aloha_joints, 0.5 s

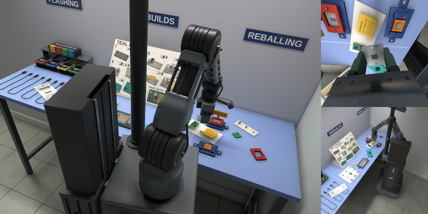R joints -72 32 109 0 39 68, 195 415 123, 0 0 -100, 7 -100 0, 46. Torso joints 558. Base. Camera 114 -490 790, -12 81 -58, 98 19 6
[-1.254, 0.556, 1.902, 0.005, 0.686, 1.181, 0.49, 0.558, 0.000, 0.000, 0.000]

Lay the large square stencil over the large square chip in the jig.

[-1.083, 0.546, 2.140, 0.010, 0.466, 1.237, 0.46, 0.558, 0.000, 0.000, 0.000]
